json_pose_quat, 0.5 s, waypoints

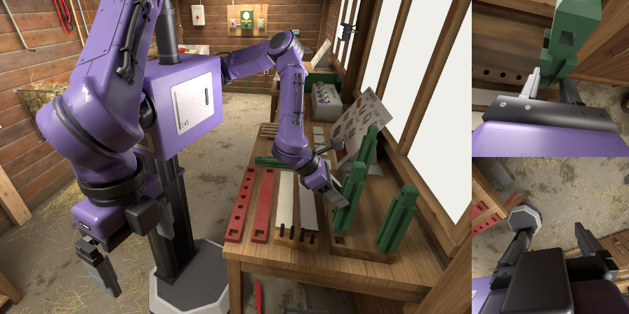R 367 -460 327, 0 0 -100, 0 -100 0, 94. L 600 -12 187, 69 21 -69, 29 -96 -1, 39. Base. Camera 604 -593 638, -42 74 -53, 88 48 -2
{"right": {"position": [0.367, -0.460, 0.327], "rotation": [0.000, 1.000, 0.000, 0.000], "gripper": 0.094}, "left": {"position": [0.600, -0.012, 0.187], "rotation": [0.061, -0.910, -0.134, -0.388], "gripper": 0.039}, "base": [0.000, 0.000, 0.000]}

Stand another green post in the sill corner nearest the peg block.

{"right": {"position": [0.366, -0.459, 0.328]}, "left": {"position": [0.610, -0.030, 0.180], "rotation": [0.060, -0.904, -0.133, -0.401], "gripper": 0.029}}
